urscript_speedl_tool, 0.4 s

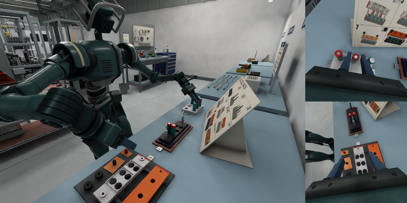R -89 270 344, 38 76 52, 80 0 -59, 72. L 305 354 880, 58 69 -44, -61 0 -80, 29. Base. Camera 428, 0 38 92, 100 -1 0

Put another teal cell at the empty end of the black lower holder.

speedl(in_tool([0.000, 0.000, 0.000, 0.00, 0.00, 0.00]), a=5) # right
rq_move(88) # right
speedl(in_tool([-0.018, 0.003, 0.026, -0.01, 0.03, -0.01]), a=5) # left
rq_move(188) # left
set_base([0.000, 0.000, 0.000])
